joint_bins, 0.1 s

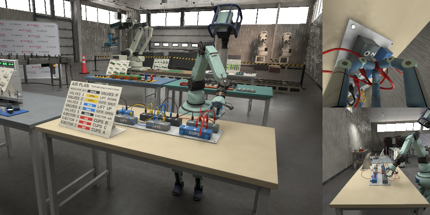R joints -39 22 109 -81 31 106, 507 282 92, 66 -3 -75, 75 1 66, 12, tips 0 -12 131, 13 7 133, -13 6 133. Torso joints 218. Base. Camera 1882 532 510, -88 -39 -25, -41 91 3

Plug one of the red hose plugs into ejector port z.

128 129 127 129 128 126 0 128 128 128 128 128 128 128 128 128 128 128 128 128
